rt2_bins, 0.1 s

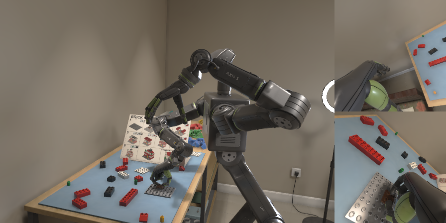R 307 62 827, 1 0 -100, 97 -23 1, 8, tips 18 31 107, 18 62 109, 6 45 62, -10 43 56, -22 42 51. L 275 403 1228, 0 0 -100, -100 0 0, 96, tips 15 12 123, 21 -106 124, 4 -106 125, -13 -107 122, -28 -104 102. Base. Camera 253 1259 1410, 3 -98 -18, -100 -3 3

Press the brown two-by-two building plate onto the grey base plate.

0 128 127 128 128 128 128 255 128 128 128 128 128 128 128 128 128 128 128 128 128 128 128 128 128 128 128 128 128 0 128 128 128 128 128 128 128 128 128 128 128 128 128 128 128 128 128 128
